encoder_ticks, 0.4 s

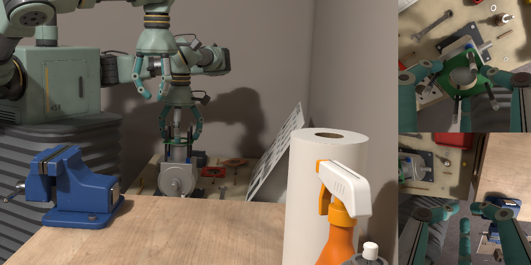R joints 123 18 -99 86 -98 116 -68, 481 -57 349, 0 0 -100, 11 -99 0, 22, tips 0 -19 146, 16 10 147, -16 10 146. L joints 97 43 -84 127 -119 118 -16, 384 171 195, 0 0 -100, 48 -88 0, 75, tips 0 36 146, 43 -22 146, -46 -23 147. Torso joints 295. Base. Camera 1185 -934 494, -54 82 -21, 83 56 3
3449,2253,926,3025,938,3362,1277,22,0,-19,146,16,10,147,-16,10,146,3155,2532,1098,3495,692,3393,1869,75,0,36,146,43,-22,146,-46,-23,147,295,0,0,2048

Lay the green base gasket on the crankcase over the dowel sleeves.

3449,2253,926,3025,938,3362,1277,22,0,-19,146,16,10,147,-17,10,146,3121,2536,1082,3509,661,3368,1888,60,0,33,145,29,-17,144,-32,-19,146,295,0,0,2048
